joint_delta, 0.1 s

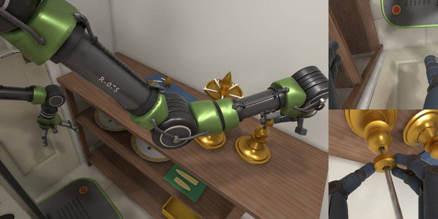R joints 32 35 74 15 -73 -160, 668 -481 992, 18 42 -89, -75 64 16, 25, tips 0 -20 143, 12 24 146, -12 20 146. L joints -10 -35 100 0 -95 0, 159 205 677, 17 -3 -98, -97 17 -17, 126, tips 0 75 145, 12 -74 147, -12 -74 147. Torso joints 674. Base. Camera 31 -569 1466, 55 51 -67, 72 -69 7

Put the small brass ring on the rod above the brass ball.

R501490477502533490485t500522491i500474490m500479491 B500500500
